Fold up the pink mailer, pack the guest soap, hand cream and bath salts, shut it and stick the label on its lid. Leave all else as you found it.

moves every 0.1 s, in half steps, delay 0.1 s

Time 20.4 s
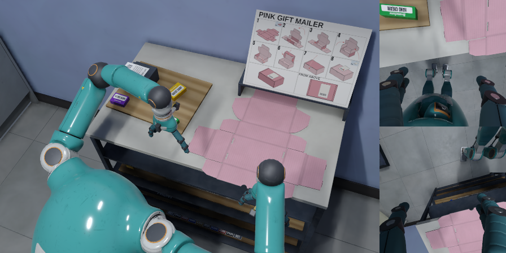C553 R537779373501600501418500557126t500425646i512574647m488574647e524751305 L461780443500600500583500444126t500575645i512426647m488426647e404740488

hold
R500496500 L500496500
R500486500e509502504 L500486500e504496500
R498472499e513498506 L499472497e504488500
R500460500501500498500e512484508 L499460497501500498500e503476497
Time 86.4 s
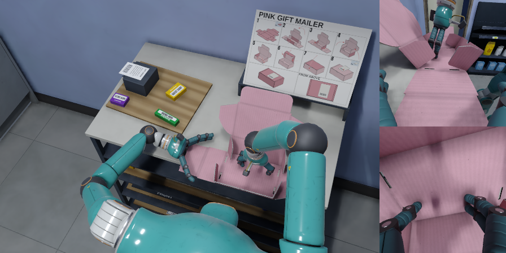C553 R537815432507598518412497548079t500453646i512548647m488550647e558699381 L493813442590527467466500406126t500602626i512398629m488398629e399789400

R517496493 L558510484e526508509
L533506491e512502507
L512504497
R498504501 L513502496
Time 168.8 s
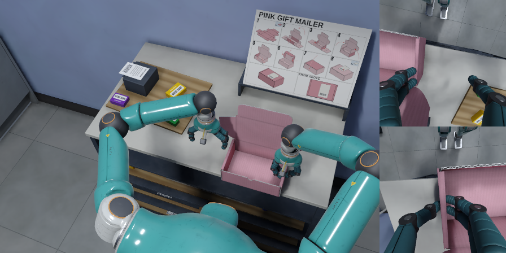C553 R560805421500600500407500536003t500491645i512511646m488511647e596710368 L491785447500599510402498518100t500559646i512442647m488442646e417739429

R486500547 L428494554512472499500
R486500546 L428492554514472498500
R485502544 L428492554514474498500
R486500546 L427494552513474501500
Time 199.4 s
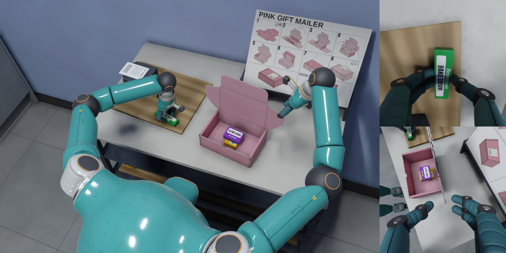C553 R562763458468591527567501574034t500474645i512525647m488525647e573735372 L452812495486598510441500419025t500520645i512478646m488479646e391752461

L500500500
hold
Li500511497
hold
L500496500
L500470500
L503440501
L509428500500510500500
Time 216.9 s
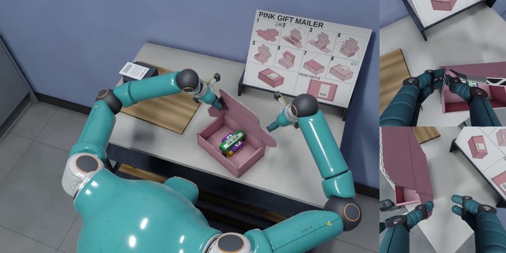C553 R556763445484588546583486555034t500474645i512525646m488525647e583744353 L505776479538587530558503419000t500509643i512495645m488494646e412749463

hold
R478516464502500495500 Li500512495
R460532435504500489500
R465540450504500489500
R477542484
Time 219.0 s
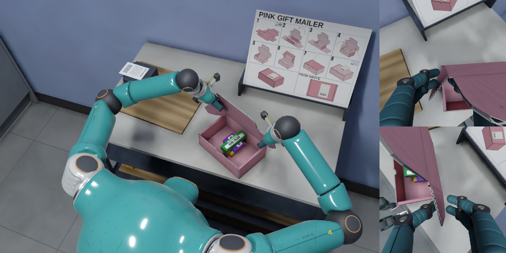C553 R548776439490587548582480554013t500483645i512515646m488512647e584751347 L505776479539587530558502419019t500519645i512485647m488482646e412749463

Ri500496500m500494500 Lm500501500
Ri500496500m500494500 Li500499500
Ri500496500
Ri500496500
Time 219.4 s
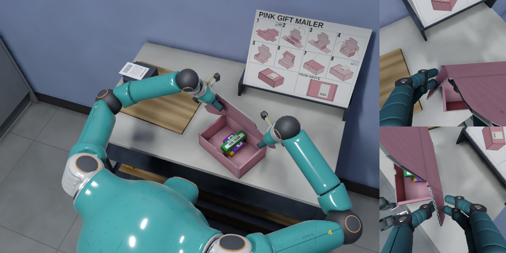C553 R548776439491587548582480554008t500482645i512510646m488505647e584751347 L505776480538587530558502419018t500518646i512483646m488482646e412749463

Ri500496500
Ri500495500
Rt500504499i500498499m500496498 Lm500502500
Rt500513495i500492496m500489495
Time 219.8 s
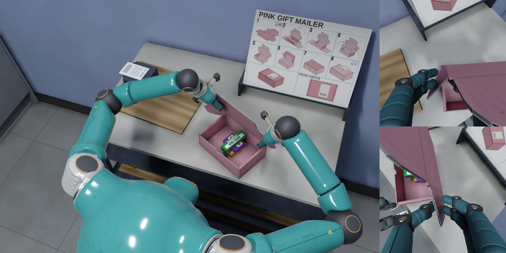C553 R548776439491587548582480554005t500482645i512506646m488504647e584751347 L505776480538587530558502419018t500518646i512483646m488482646e412749463

Rt500521490i500487493m500483491
Rt500522489i500486493m500482490
Rt500521489m500480489 Lm500501501
hold
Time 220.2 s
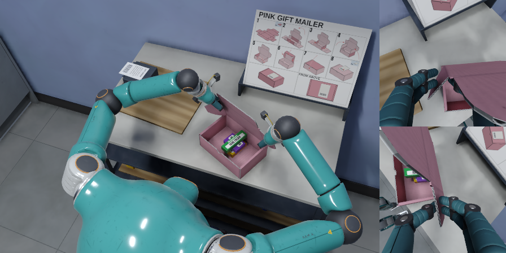C553 R548777439491587548582479554000t500486644i512500643m488502646e584751347 L505775480538587530558502419018t500518646i512483646m488483647e412749463

Rt500520490
Lm500501500
Lm500501499
hold
L500502500500502500500
L494504496505512497500m500500499
L487506495509524496500
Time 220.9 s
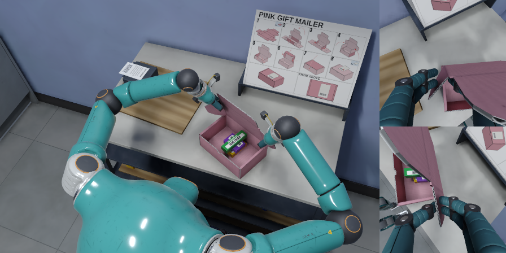C553 R548776439491587548582479554000t500486644i512500643m488502646e584751347 L505776479539587530557503418017t500518646i512483646m488483647e410750463

L484508494510528493500
L486508494509530491500
L486510494510530493500
L487508495508528494500
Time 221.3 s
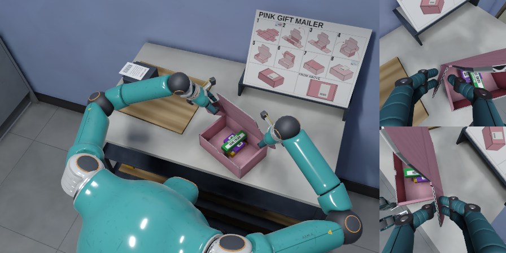C553 R548776439491587548582479554000t500486644i512500643m488502646e584751347 L502777478550583527538507408018t500518646i512483646m488483646e401753462

L492504497505518496500
hold
Lm500500501
hold
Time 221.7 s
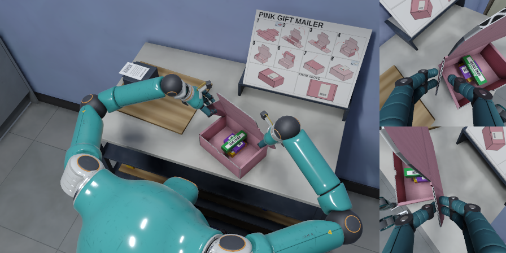C553 R548777439491587548582479554000t500486644i512500643m488502646e584751347 L500778478554581524528509404018t500518646i512483646m488482647e397754462

hold
Lm500501500
hold
R500498500
hold
Lm500501499
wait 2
R493500495507510497500e503496492 L501500502505498496500t500495500i500505500
R489500490513520494500 L503498505508496489500
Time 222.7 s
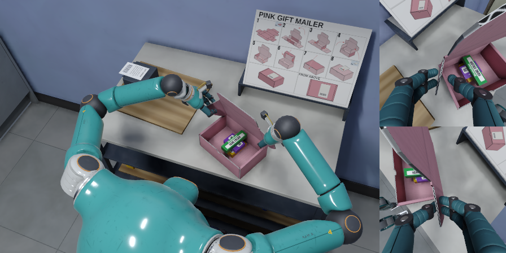C553 R548776439491587548582479553000t500486644i512500643m488502646e585751347 L500778478555580524528510405018t500518646i512483647m488482647e397754462

R489500492511528499500 L503496505504498494500t500495500i500505500
R495500498505532506500 L503496505499502503500t500495500i500505500m500500501
R499500503503534510500 L505496506496504506500t500495500i500505500m500499500
R499500503502534513500 L507496505496504506500t500495500i500501500
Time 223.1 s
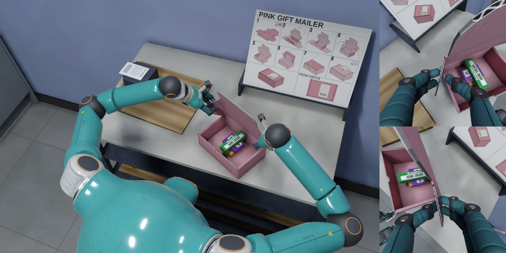C553 R546776437502584554592477533000t500487644i512500643m488502646e584752347 L501777479556579526529511405008t500511646i512488647m488483647e398754462

R495498503502534513500 L505496506495504507500t500495500
R495498503499534512500 L505496506495504507500t500495498i500506498m500505499
R495498504498534510500 L505496506495504507500t500489493i500513494m500512496
R496498506498534510500 L506496504495504507500t500483488i500519491m500518493
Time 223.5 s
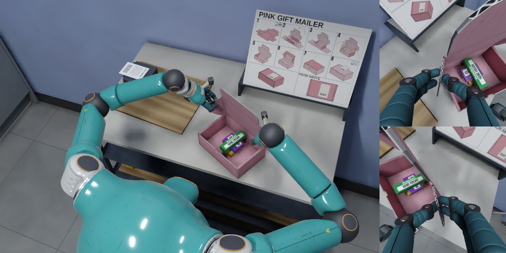C553 R546776438508585553599485508000t500487644i512500643m488503646e582754351 L502777480553582521525509404001t500505645i512489647m488484646e401752463

R495496507498532510500 L506496504495502507500t500482489i500519491m500515494
R492496506500530509500 L504496505495500507500i500520491
R491498509500528509500 L504496503495498504500
R491498513499524507500t500519491i500490494m500479488 L503496501497496504500
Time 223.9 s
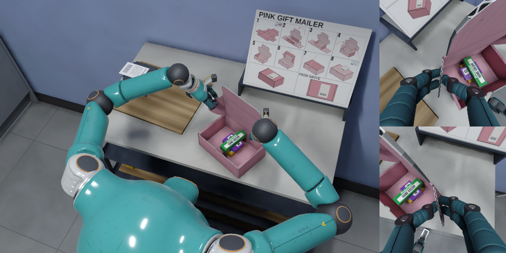C553 R545776439514586549599492485000t500487644i512500643m488503646e579754357 L503776482548586517524506403000t500504643i512491646m488489645e405750463

R492498515500518504500 L504498498498494501500
R490498516501516502500 L503498496498490501500
R491498518501512502500i500488493e488494521 L502498495498488501500
R491500522501506502500e491492518 L501498493499486498500
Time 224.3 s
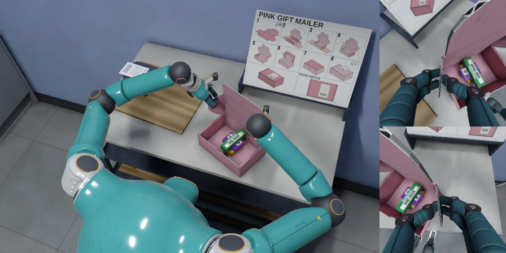C553 R543776442519587546596495471000t500487644i512502644m488502646e576754362 L503776482546587519531505405000t500504643i512490647m488489645e406749463

R492500524501502502500 L503500492499484498500
R492500524503500501500i500485492m500482490 L503502492500484500500
R491500527 L502502490501484497500i500522490m500511496
R489502528504496498500i500483491 L504502489503484496500e501498502
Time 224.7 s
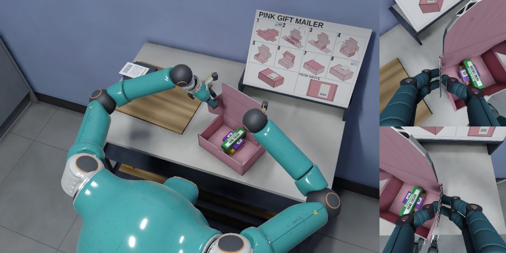C553 R543776446520586546595496468000t500487644i512504644m488500645e574753366 L503776481543587525543505410000t500504643i512489647m488490644e407749463

R486502527505492497500 L504504489503484496500i500524488m500510496
R486502527507492497500i500481490m500484491 L505504487504484494500
R487502524507492497500 L505504487504486494500
R486502522505490497500 L506504488504490494500
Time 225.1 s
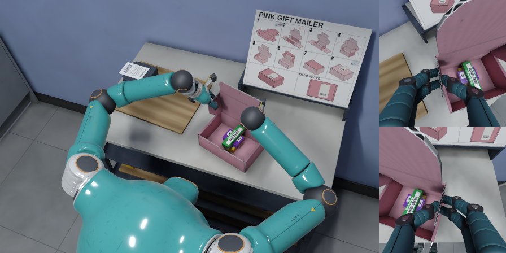C553 R542777451521584550595494469000t500488644i512506645m488500645e573754367 L502776481542584534556506417000t500503643i512486647m488491644e407750463

R485502520505490497500 L507504488505492496500
R485502519508490498500 L507506488505492496500t500484490i500526488m500509496
R484502517508488498500t500517492i500480490m500485491 L507506488504494494500
R484502517505488497500 L509504487504496494500
